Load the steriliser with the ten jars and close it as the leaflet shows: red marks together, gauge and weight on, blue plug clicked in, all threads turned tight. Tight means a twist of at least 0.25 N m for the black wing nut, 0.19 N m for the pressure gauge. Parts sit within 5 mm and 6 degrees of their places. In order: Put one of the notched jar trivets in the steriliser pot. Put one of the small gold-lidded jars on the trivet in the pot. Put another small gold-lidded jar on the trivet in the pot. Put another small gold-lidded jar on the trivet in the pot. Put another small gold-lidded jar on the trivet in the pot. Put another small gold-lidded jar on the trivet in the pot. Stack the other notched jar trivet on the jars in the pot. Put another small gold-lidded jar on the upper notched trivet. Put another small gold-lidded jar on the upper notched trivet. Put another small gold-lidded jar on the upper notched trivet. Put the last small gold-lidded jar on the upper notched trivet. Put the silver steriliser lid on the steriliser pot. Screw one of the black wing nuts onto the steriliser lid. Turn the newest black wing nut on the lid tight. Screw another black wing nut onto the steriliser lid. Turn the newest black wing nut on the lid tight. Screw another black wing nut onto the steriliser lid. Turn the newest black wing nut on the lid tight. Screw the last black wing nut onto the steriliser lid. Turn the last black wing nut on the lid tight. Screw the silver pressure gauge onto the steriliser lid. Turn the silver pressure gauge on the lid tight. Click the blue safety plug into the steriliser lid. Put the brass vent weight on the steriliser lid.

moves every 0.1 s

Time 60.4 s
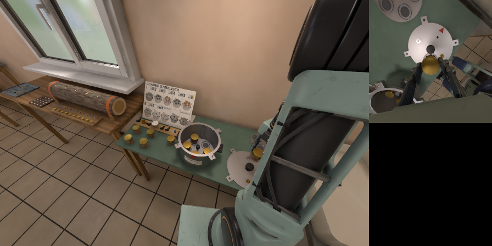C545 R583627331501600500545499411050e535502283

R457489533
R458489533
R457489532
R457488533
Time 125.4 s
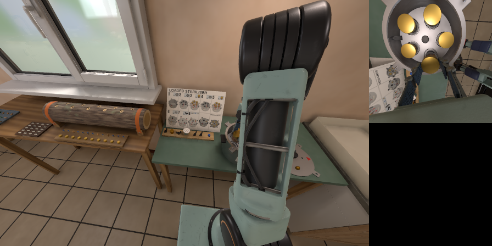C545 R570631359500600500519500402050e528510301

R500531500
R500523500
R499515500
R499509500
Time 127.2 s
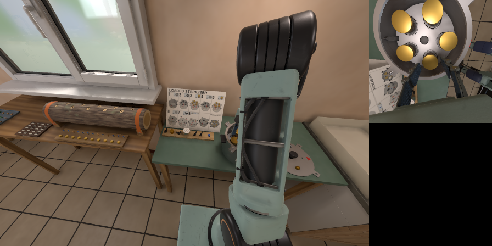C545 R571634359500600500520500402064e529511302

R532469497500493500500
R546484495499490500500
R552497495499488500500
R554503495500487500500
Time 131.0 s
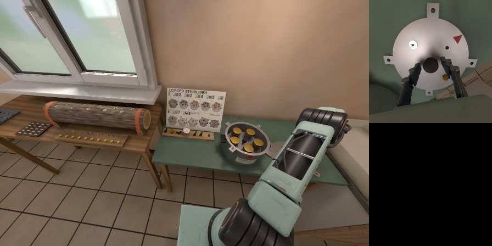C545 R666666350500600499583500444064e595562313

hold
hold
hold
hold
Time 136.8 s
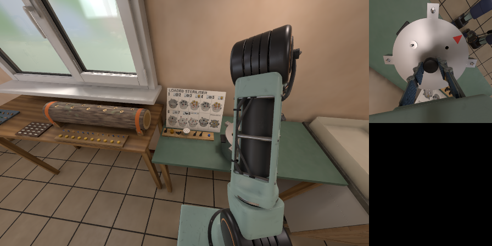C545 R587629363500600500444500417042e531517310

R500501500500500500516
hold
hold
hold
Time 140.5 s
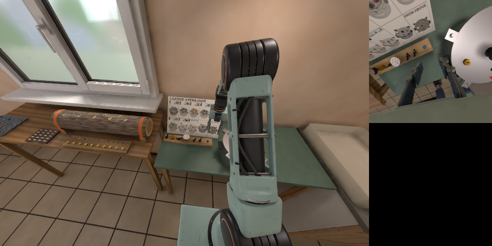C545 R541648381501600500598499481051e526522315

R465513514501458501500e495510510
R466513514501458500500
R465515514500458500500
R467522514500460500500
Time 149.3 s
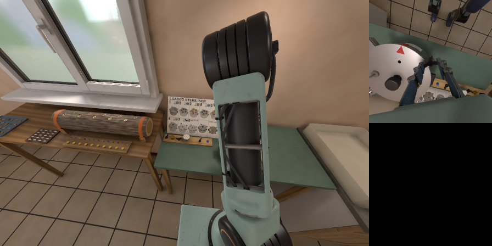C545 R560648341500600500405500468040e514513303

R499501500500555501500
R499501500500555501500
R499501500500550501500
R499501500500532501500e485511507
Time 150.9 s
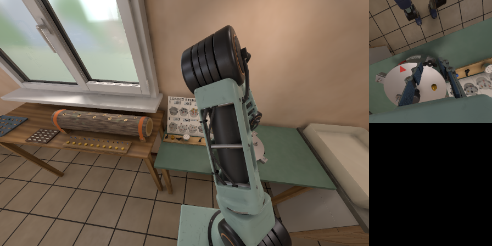C545 R560648341500600500401500510050e508517306

R501499500500441500500
R500500500500440500500
R500500500501441500500
R500500500501441500500
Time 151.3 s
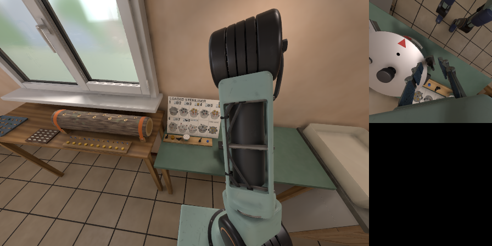C545 R560648341500600500431500428050e518512302

R501500500500441500500
R500500500500442500500
R500499500500441500500
R500499500500442500500
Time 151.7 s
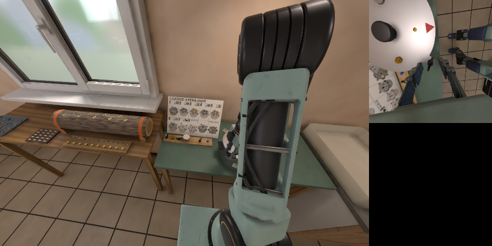C545 R560648341500600500513500401050e526509299

R500500500500442500500
R500500500500441500500
R500500500500442500500
R500500500500442500500
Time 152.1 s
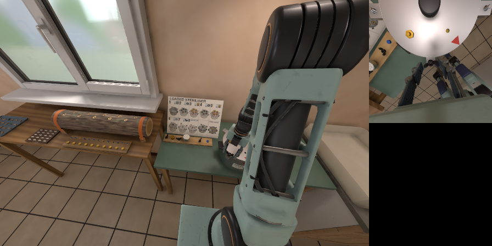C545 R560648341500600500586500448050e534507296

R500500500500442500500
R500500500500441500500
R500500500500441500500
R500500500500442500500
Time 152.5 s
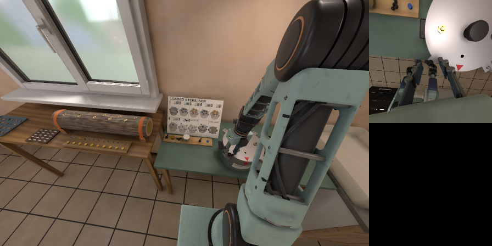C545 R560648342500600500594500535050e540507294

R501500500500442500500
R501500500500441500500
R500500500500442500500
R500500499500441500500e510500498
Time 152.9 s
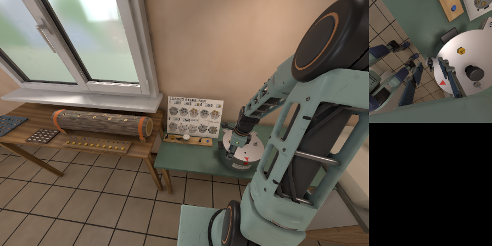C545 R560648341500600500531500595050e547507292

R500501499500441500500
R500501500500442500500
R500500500500442500500
R500499500500441500500
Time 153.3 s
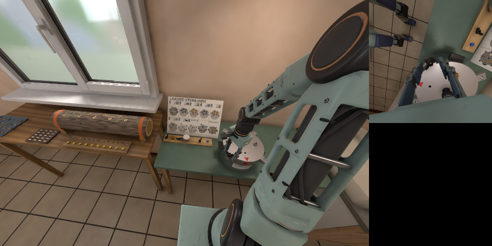C545 R560649341500600500446500584050e552507291

R500500500500445500500
R500500500500466500500
R500500500500489500485
hold
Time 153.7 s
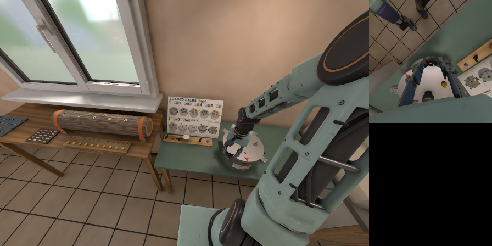C545 R560649341500600500416501554044e556508290

hold
hold
hold
R500500500500500500493
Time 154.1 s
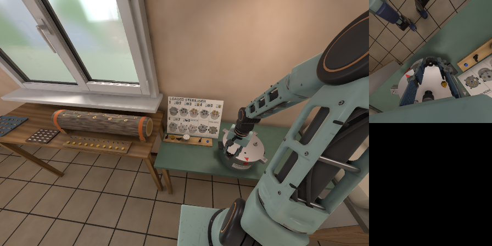C545 R560649341500600500416500555040e556508290

R500500500500504500504
R500501500500525500500
R500501500500547500500
R500501500500557500500
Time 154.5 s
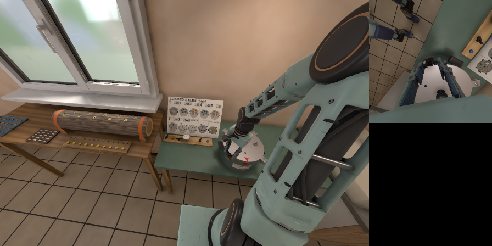C545 R560649341500600500451501587040e553507291

R500501500500559500500
R500501500500559500500
R500501500500559500500
R500501500500559500500
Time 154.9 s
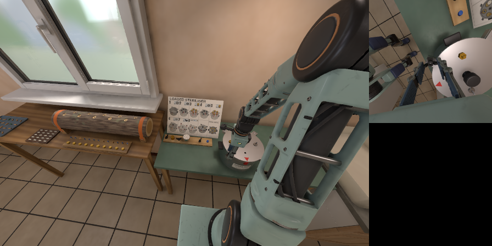C545 R560649341500600500538500592040e547507292

R500501500500559500500
R500500500500559500500
R500500500500558500500
R500500500500559500500
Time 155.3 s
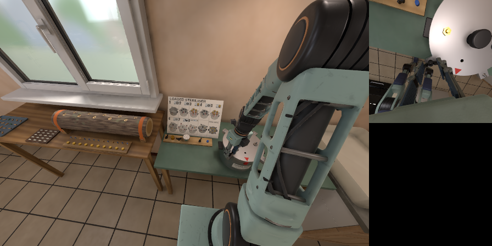C545 R560649341500600500596500529040e542507294

R500500500500559500500
R500500500500559500500
R500500500500559500500e482503506
R499500500500559500500
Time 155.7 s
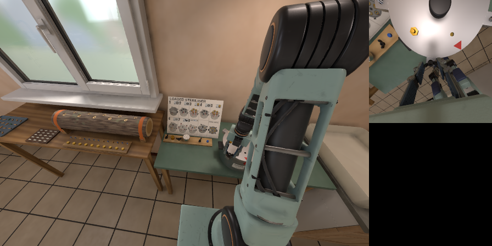C545 R560649341500600500582500442040e535507296

R499500500500558500500
R499500500500559500500
R499501500500559500500
R499501500500558500500
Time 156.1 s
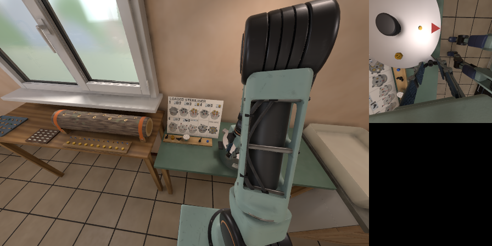C545 R560649342500600500506500400040e528509299

R499501500500558501500
R499501500500559501500
R499501500499559500500
R499501500499558500500
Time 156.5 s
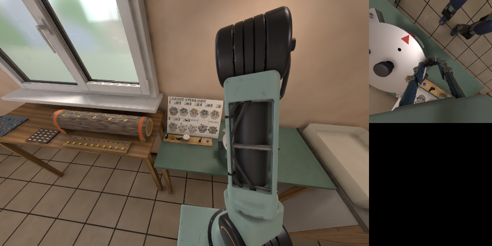C545 R560649341500600500426500433040e520511301

R499501500500559500500
R499501500499559500500e475513510
R499501500499559501500
R499501500500559500500
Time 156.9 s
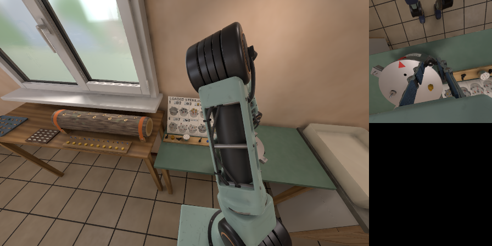C545 R560648341500600500401500517040e510516305

R499501500500554500500
R499501500500533501500
hold
R499501500500501500500
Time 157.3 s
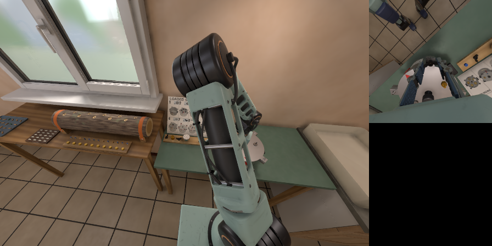C545 R560648342500600500416500555040e504520307

hold
R499501500500500501500
hold
hold
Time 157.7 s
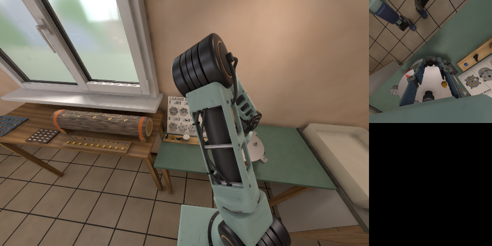C545 R560648342500600500417500555040e504520307

R499501500500499501510
hold
hold
hold
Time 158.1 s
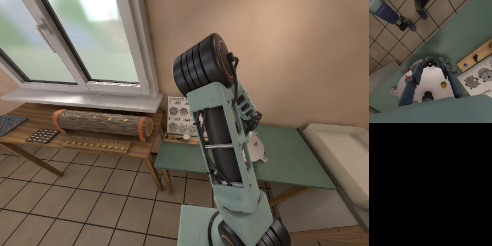C545 R560649342500600500416500555051e504520307

R501499500500496500500
R500500500500475500500
R500500500500452500500
R501500499500443500500
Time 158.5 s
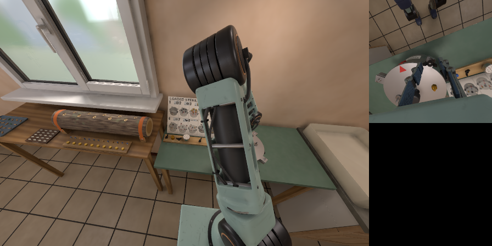C545 R560649342500600500400500510051e508517306

R501500500500441500500
R500500500501441500500
R500499500501441500500
R500499500500441500500
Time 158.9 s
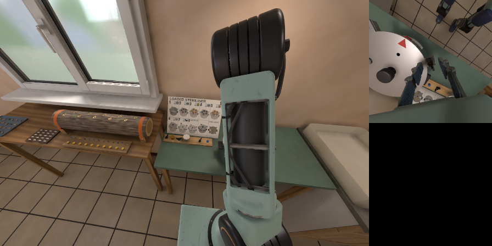C545 R560649341500600500431500428051e519512302

R500500500500441500500
R500500500500442500500
R500500500500441500500
R500500500500442500500e515496495
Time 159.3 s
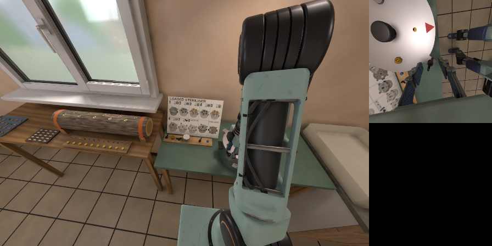C545 R560649342500600500513500401051e527509299

R500500500500442500500
R500500499500441500500
R501500500500442500500
R500500500500441500500
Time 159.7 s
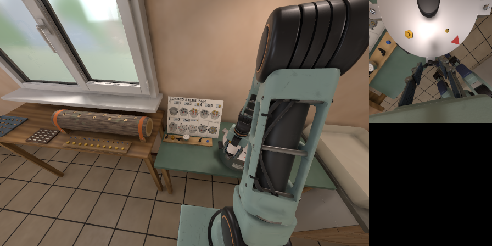C545 R560649341501600500585499448051e534508297

R500500500500441501500
R500500500500442501500
R500500500500441500500
R500500500500441500500
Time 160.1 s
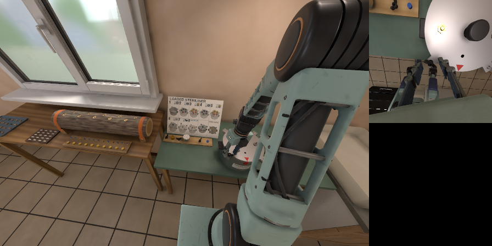C545 R560649341500600500594500535051e541507295

R500500500500442500500
R501500500500441500500
R500500500500442500500
R500500500500441500500e510500496
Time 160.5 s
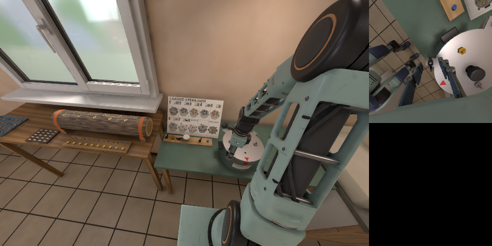C545 R560649341500600499532500595051e547507293

R500500500500441500500
R500500500500442500500
R500500500500441500500
R500500500500441500500
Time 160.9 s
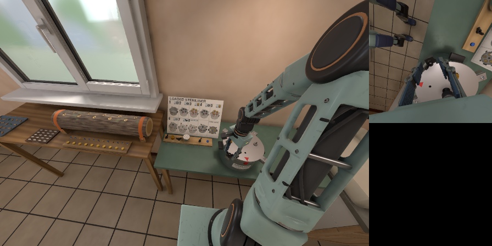C545 R560649341501600499445501584051e552507291

R500500500500445500500
R500500500500466500500
R500500500500489501485
hold
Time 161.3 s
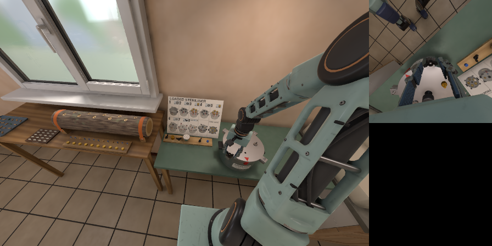C545 R560649341500600499416500555047e556508290

R500500500500500500500
hold
hold
R500501500500501500493
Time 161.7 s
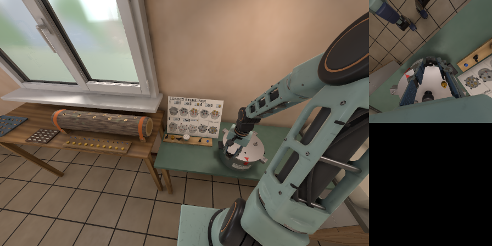C545 R560649341500600499416500555040e557508290

R500501500500505500504
R500501500500525500500
R500501500500547500500
R500501500500557500500
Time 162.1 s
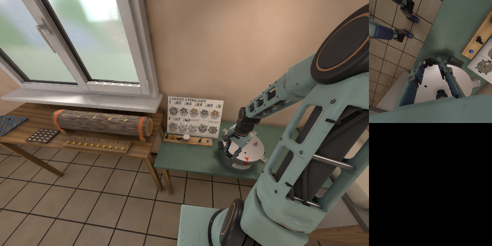C545 R560649341500600500450500587040e554508291

R500501500500559500500
R500501500500560500500
R500501500500559500500
R500501500500559500500
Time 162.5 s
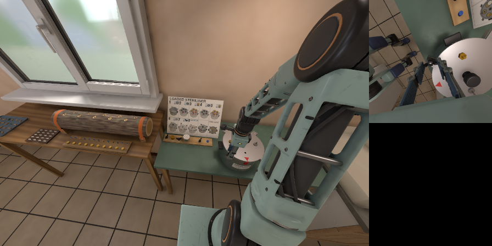C545 R560649341500600500537500593040e548507292

R500501500500560500500
R500501500500560500500
R500501500500559500500
R500501500500559500500e482501507
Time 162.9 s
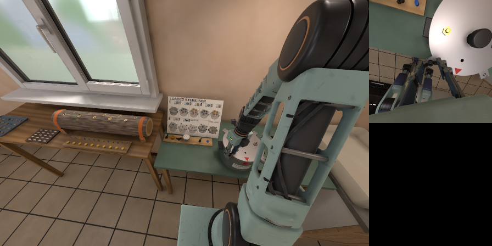C545 R560649341500600500596500528040e542507294

R500501500500558500500
R500501500500559500500
R500501500500560500500
R500501500500559500500
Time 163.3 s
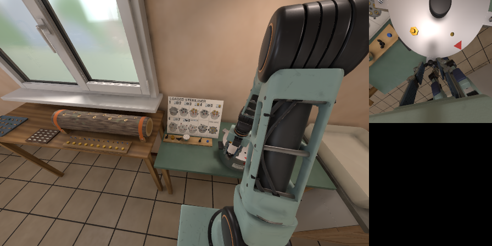C545 R560649341500600500582500442040e534508297

R500501500500559501500
R500501500500559501500
R500501500500559500500
R500501500500559500500
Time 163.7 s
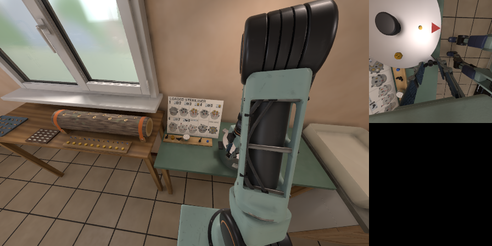C545 R560649341500600500506500400040e528509299

R500501500500559500500
R500501500500559500500
R500501500500559500500
R499501500500559500500
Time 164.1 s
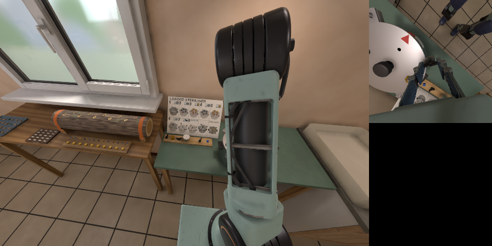C545 R560649342500600500426500433040e520512302

R499501500500559500500e476511509
R499501499500559500500
R499501499499559500500
R499501499499558501500
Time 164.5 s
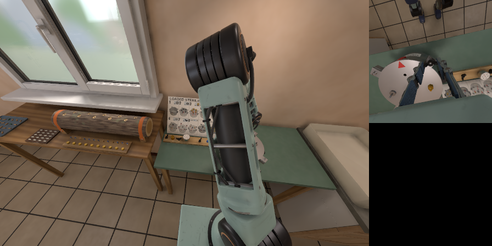C545 R560649341500600500401500516040e509516305

R499501500499554501500
R499501500500534500500
R499501500500512500500
hold
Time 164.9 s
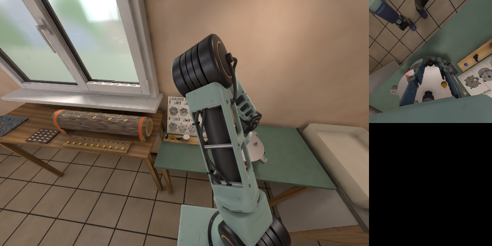C545 R560649342500600500416500555040e504520307

hold
R499501500500500501510
hold
R500500500
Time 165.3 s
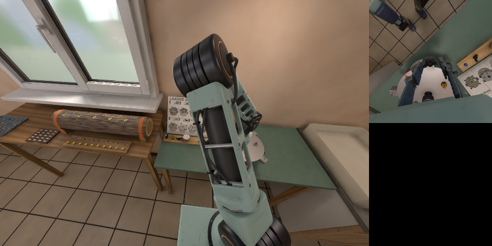C545 R560649342499600500417499555051e504520307

hold
R500500500500495500500
R500500500500475499500
R500500500500453499500
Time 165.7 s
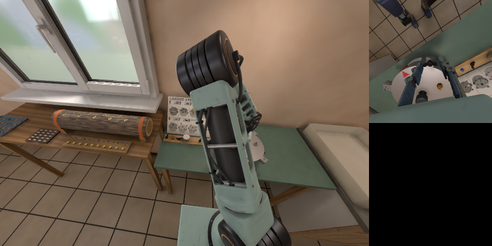C545 R560649342500600500405500531051e506519307

R501500499500443500500
R501500500500441500500
R500500500500441500500
R500499500500442500500
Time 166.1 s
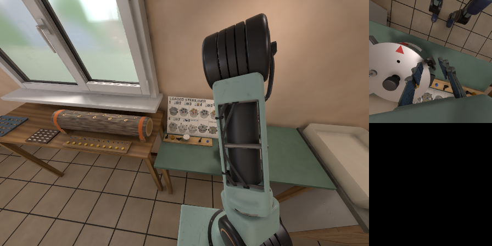C545 R560649341500600500416500445051e516513303

R500499500500442500500
R500500500500441500500
R500500500500441500500
R500500500500442500500
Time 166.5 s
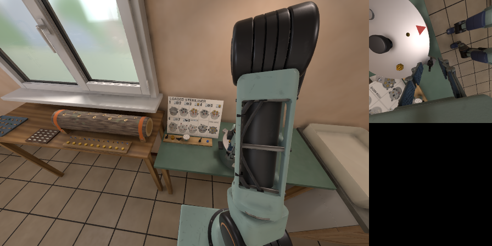C545 R560649341500600500491500400051e525510300

R500500500500442500500
R500500500500442501500
R500500500500441501500e514498496
R501500500500442500500
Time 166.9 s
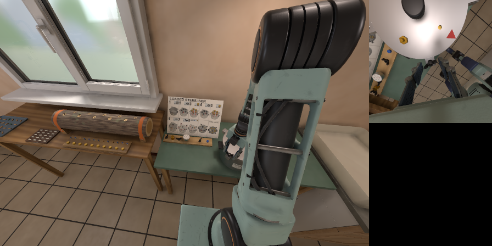C545 R560649341500600500572500431051e532508298

R500500500500442500500
R500500500500442500500
R500500500500442500500
R500500500500442500500
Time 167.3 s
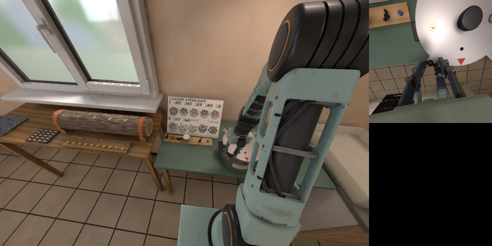C545 R560649341500600499599500513051e538507296

R500500500500442500500
R500500500500442500500
R500500500500441500500
R500500500500441500500
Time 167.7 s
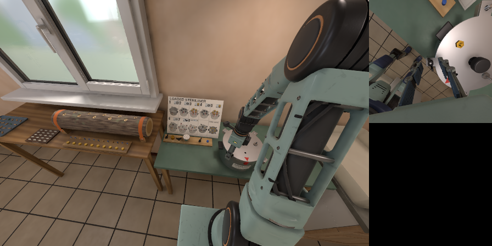C545 R560649341500600500552500585051e545507294

R500500500500442500500
R500500500500441500500
R500500500500442500500
R501500500500442500500
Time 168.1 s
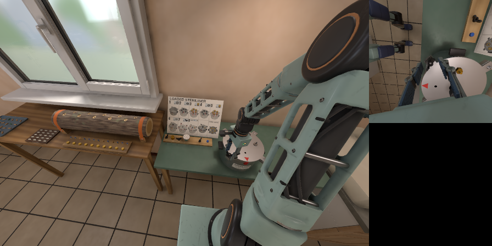C545 R560649341501600500466501594051e551507292

R500500499500441500500
R500500500500445500500
R500500500500466500500
R500500500500489501485
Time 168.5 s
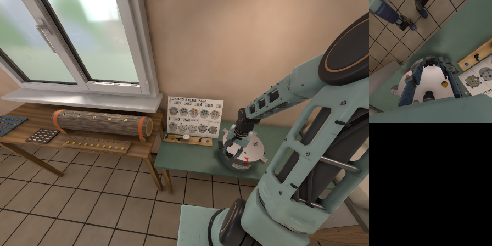C545 R560649341501600500416501555051e557508290

hold
hold
hold
hold
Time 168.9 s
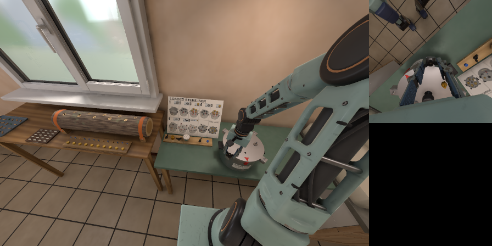C545 R560649341500600500416500555040e557508289

R501501500500500500493
R501501500500504500504
R501501500500525500500
R500501500500548500500
